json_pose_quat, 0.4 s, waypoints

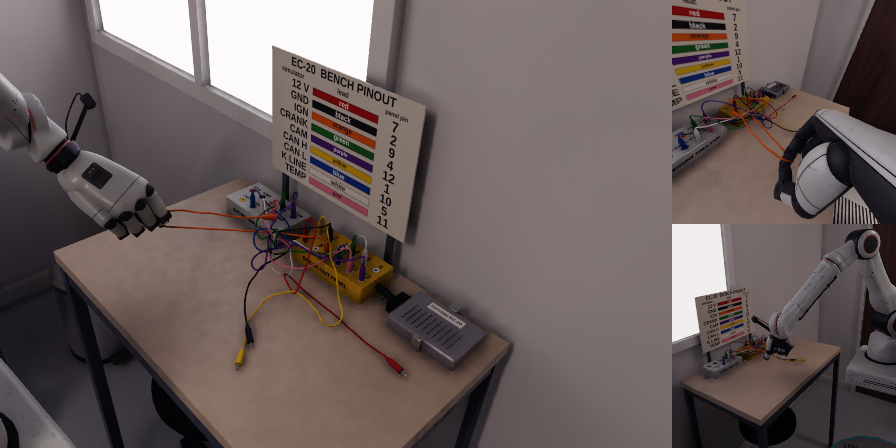R 531 258 140, 45 5 -89, 14 -99 1, 0, tips 23 60 154, 27 74 157, 10 64 89, -14 61 79, -31 59 72. Base. Camera 57 -570 778, 65 51 -57, 65 -76 6
{"arm": {"position": [0.531, 0.258, 0.140], "rotation": [0.012, -0.971, -0.067, -0.230], "gripper": 0.000, "thumb": [0.023, 0.060, 0.154], "index": [0.027, 0.074, 0.157], "middle": [0.010, 0.064, 0.089], "ring": [-0.014, 0.061, 0.079], "little": [-0.031, 0.059, 0.072]}, "base": [0.000, 0.000, 0.000]}

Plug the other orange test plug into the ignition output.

{"arm": {"position": [0.527, 0.266, 0.134], "rotation": [0.011, -0.971, -0.060, -0.231], "thumb": [0.029, 0.086, 0.138], "index": [0.033, 0.048, 0.139], "ring": [-0.014, 0.062, 0.079]}, "base": [0.000, -0.001, 0.000]}
